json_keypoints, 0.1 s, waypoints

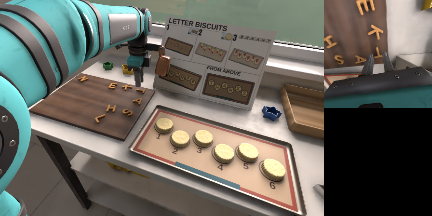R 758 100 63, 0 0 -100, 99 11 0, 25. Camera 204 -164 448, 73 21 -65, 32 -95 4
{"arm": {"points": [758.6, 99.9, 182.6, 735.8, 97.3, 62.7, 780.8, 102.1, 62.6]}}

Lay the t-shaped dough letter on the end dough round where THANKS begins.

{"arm": {"points": [758.0, 99.5, 162.6, 735.8, 97.1, 42.6, 780.8, 102.2, 42.7]}}
